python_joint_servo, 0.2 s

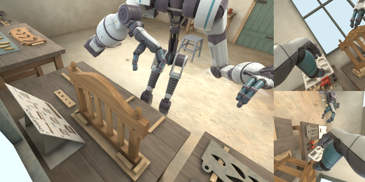R joints 63 29 -41 132 57 -75 -51, 575 64 1131, 70 21 -68, -32 95 -3, 70, tips 21 13 153, 34 103 154, 9 103 154. L joints -5 20 50 129 97 -54 -49, 462 474 1064, 73 -26 -63, -58 24 -77, 51, tips 21 -22 153, 33 -94 154, 9 -94 155. Torso joints 509. Base. Camera 1083 277 1465, -69 -33 -65, -49 87 7
right.servo_j([1.098, 0.501, -0.718, 2.303, 0.996, -1.314, -0.883])
right.gripper.move(0.070)
right.move_thumb(0.021, 0.013, 0.153)
right.move_index(0.034, 0.103, 0.154)
right.move_middle(0.009, 0.103, 0.154)
left.servo_j([-0.086, 0.355, 0.871, 2.250, 1.690, -0.942, -0.847])
left.gripper.move(0.051)
left.move_thumb(0.021, -0.022, 0.153)
left.move_index(0.033, -0.094, 0.154)
left.move_middle(0.009, -0.094, 0.155)
torso.move(0.509)
base.move(0.000, 0.000, 0.000)

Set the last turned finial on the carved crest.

finish()
